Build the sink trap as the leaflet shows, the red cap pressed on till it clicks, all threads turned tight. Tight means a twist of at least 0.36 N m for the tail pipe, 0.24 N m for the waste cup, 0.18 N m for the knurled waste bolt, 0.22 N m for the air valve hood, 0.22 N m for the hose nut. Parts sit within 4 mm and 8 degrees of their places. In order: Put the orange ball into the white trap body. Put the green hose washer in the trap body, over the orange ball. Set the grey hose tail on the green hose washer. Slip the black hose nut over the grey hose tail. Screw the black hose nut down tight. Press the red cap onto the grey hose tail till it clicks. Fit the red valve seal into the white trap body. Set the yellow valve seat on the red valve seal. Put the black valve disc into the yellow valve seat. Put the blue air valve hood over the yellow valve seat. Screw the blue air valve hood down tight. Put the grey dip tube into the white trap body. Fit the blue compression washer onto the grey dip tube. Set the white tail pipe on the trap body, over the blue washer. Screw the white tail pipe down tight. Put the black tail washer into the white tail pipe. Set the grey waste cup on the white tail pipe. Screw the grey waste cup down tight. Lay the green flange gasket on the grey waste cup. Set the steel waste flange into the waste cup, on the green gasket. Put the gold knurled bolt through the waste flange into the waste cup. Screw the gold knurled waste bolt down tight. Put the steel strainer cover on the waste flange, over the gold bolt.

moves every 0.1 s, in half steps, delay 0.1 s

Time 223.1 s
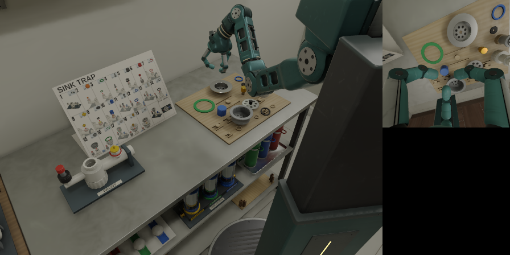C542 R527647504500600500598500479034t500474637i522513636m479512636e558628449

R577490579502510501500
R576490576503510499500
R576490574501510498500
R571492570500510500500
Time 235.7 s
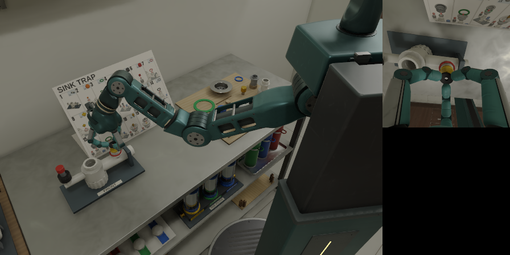C542 R430661405500600500596500529022t500481636i517510636m483510636e502638400

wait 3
R499502502
R499504502
R501506503
R502506501
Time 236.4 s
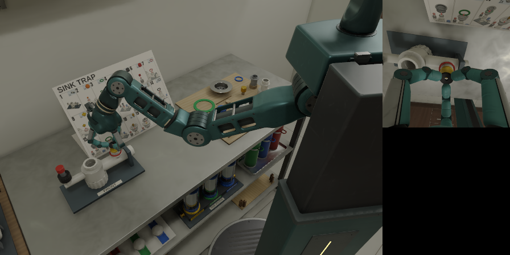C542 R429661405500600500596500529022t500481636i517510636m483510636e502638400

R500506500
R500506500
R500510500
R500512500
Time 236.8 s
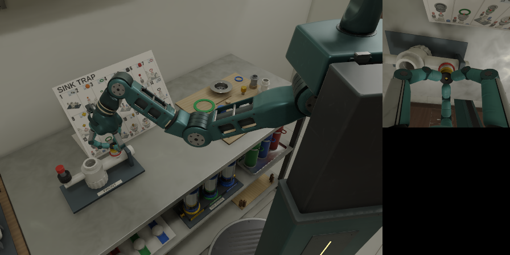C542 R430663405500600500596500529022t500481636i517510636m483510636e502639400

R500512500
R500510500
R500506500
R502504501
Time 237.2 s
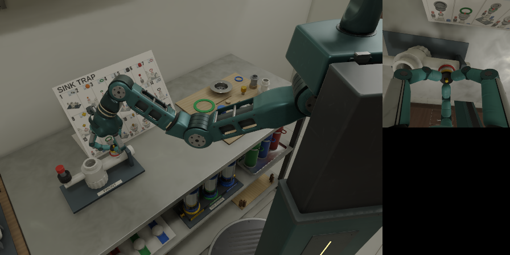C542 R429665405500600500596500529022t500481636i517510636m483510636e503640400

hold
hold
hold
hold
Ri496498498m504498498
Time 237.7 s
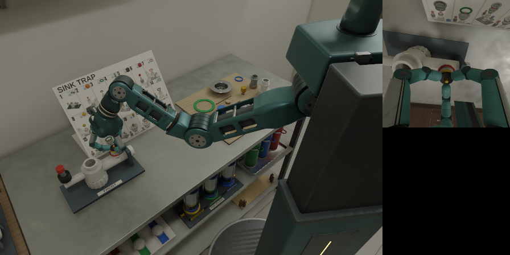C542 R430665405500600500596500529022t500481636i517510636m483510636e503640400

Rt500501499i499499499m501499499
Rt500499500i501500500m499500500
R500502500t500498500i501501500m499501500
Rt500497500i502501500m498501500
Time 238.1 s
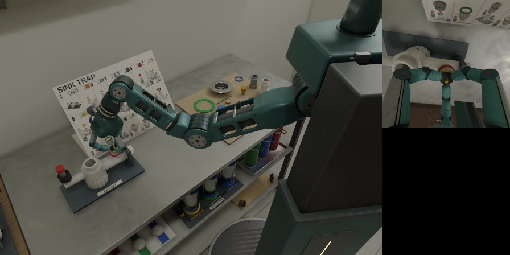C542 R430665405500600500596500529023t500481635i517510636m483510636e503640400

Rt500497500i503502500m497502500
Rt500497500i503502500m497502500
hold
Rt500498501
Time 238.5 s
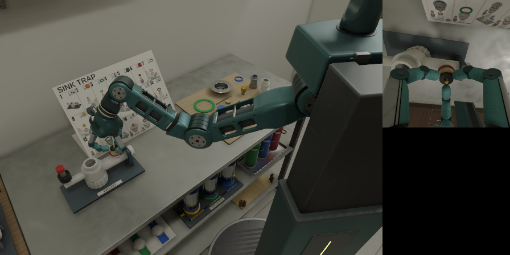C542 R430665405500600500596500529030t500477635i520512636m480512636e503640400

Rt500499501
Rm499500501
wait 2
R503482505500502500500t500495500i505503500m495503500
R508464513500504500500t500492500i507504500m493504500
R521462537502508501500
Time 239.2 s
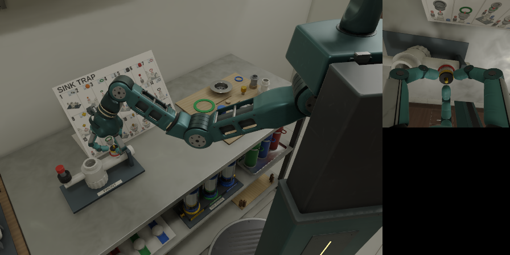C542 R430664406500600500596500529034t500474636i522513636m478513637e503640400

R535472560500512500500t500497500m497502500
R548476577500516500500
R555478586500518500500
R561482588501518498500
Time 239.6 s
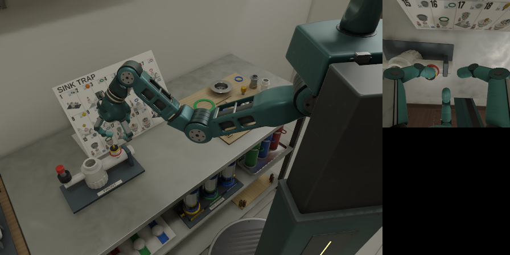C542 R436657417499600500598501521048t500468636i528516636m472516637e504640406

R564486587501518498500
R569494584500520500500
R572502581500520500500
R578508577501520498500
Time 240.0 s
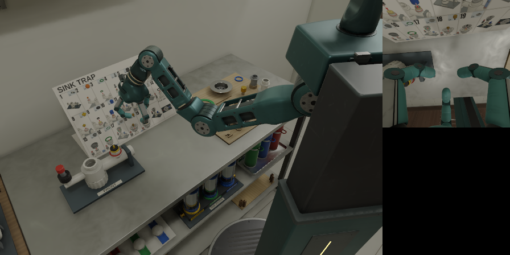C542 R450654436499600500600501507048t500468636i528516636m472516637e511643416

R581516574501520498500
R583522568501520498500
R584526564500520500500
R586530558500520500500
